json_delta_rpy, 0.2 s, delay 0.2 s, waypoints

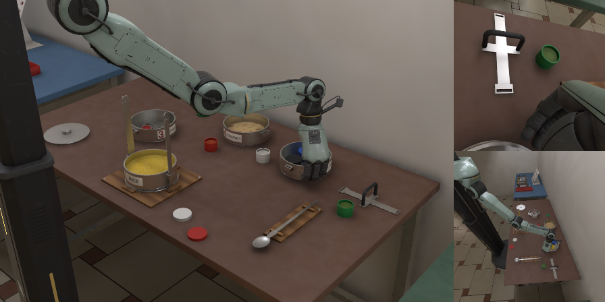R 722 -83 50, 17 38 -91, -36 -84 -41, 26, tips 19 33 149, 27 79 149, 5 79 150, -16 79 145. Base. Camera -310 -1288 999, 45 75 -49, 85 -52 -2

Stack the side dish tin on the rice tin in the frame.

{"arm": {"position": {"x": 0.0, "y": 0.0, "z": -2.0}, "rotation": {"roll": -0.6, "pitch": 0.3, "yaw": 0.1}, "grip": 0.14, "thumb": {"thumb_x": 0.1, "thumb_y": 5.0, "thumb_z": 0.0}, "index": {"index_x": 0.0, "index_y": -3.8, "index_z": 0.5}, "middle": {"middle_x": 0.0, "middle_y": -6.7, "middle_z": 0.0}, "ring": {"ring_x": 0.0, "ring_y": -6.6, "ring_z": 0.0}}}
